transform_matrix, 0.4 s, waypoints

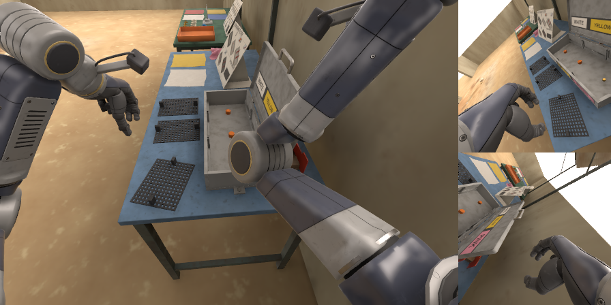R 464 -311 454, 15 -44 -89, 97 -12 23, 40, tips 15 20 124, 24 74 125, 7 74 125, -10 40 66, -22 39 60. L 531 167 323, 0 0 -100, -100 0 0, 40, tips 15 -19 125, 24 -74 126, 6 -74 125, -10 -40 66, -21 -39 60. Base. Head -8 45. Camera 115 -10 615, 70 -10 -71, -14 -99 0
right matrix: 0.207 0.966 0.153 0.464 0.892 -0.122 -0.436 -0.311 -0.403 0.227 -0.887 0.454; gripper: 0.040; thumb: 0.015 0.020 0.124; index: 0.024 0.074 0.125; middle: 0.007 0.074 0.125; ring: -0.010 0.040 0.066; little: -0.022 0.039 0.060
left matrix: -0.001 -1.000 -0.003 0.531 -1.000 0.001 -0.001 0.167 0.001 0.003 -1.000 0.323; gripper: 0.040; thumb: 0.015 -0.019 0.125; index: 0.024 -0.074 0.126; middle: 0.006 -0.074 0.125; ring: -0.010 -0.040 0.066; little: -0.021 -0.039 0.060
base: 0.000 0.000 0.000
head: -0.139 0.786

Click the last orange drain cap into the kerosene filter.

right matrix: 0.169 0.978 0.122 0.453 0.642 -0.016 -0.766 -0.332 -0.748 0.208 -0.631 0.449; index: 0.024 0.075 0.125; middle: 0.006 0.074 0.125; ring: -0.010 0.041 0.066; little: -0.021 0.039 0.059
left matrix: -0.001 -1.000 -0.003 0.532 -1.000 0.001 -0.001 0.167 0.001 0.003 -1.000 0.322; thumb: 0.015 -0.018 0.125
head: -0.137 0.786
